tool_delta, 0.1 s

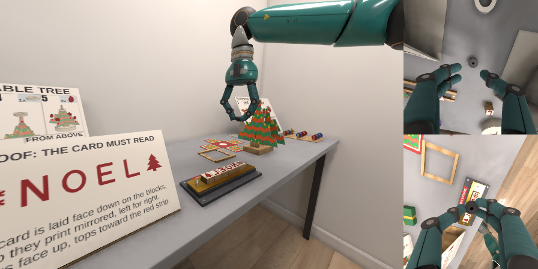R 110 28 405, 0 100 1, 85 1 -52, 17, tips 0 -17 145, 12 17 146, -12 16 146. L -761 136 98, 0 100 -2, 64 2 77, 34, tips 0 26 146, 12 -25 147, -12 -25 147. Base. Camera 205, 0 21 98, 100 0 0

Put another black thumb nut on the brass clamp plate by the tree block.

R500500500500500500485t500507498i500495499m500492497 L501502505498501499501t500501500i500500500m500500500 B500500500
